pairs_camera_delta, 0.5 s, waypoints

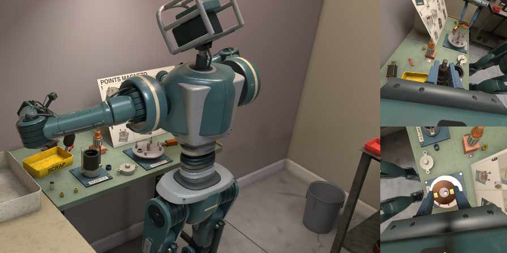R -185 -11 1955, -37 90 21, -63 -42 65, 47. L -461 3 1785, 53 27 80, 71 38 -59, 22. Base. Camera 1891, 11 -88 -46

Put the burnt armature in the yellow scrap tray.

R: position x=+0 y=+0 z=+0 rotation rx=+0.0 ry=+0.0 rz=+0.0 grip=-10 | L: position x=-101 y=+41 z=+49 rotation rx=-16.7 ry=-14.5 rz=+11.5 grip=-22 | base forward=+0 left=+0 turn_left=+0.0
